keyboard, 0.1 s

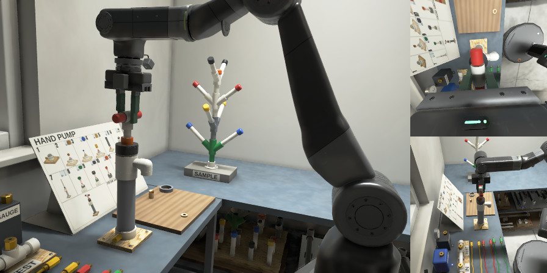R -196 128 831, -1 100 0, 94 1 -33, 28. Base. Camera 476, 1 20 98, 100 -6 0

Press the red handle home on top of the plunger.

> a1 f1 w1 x26
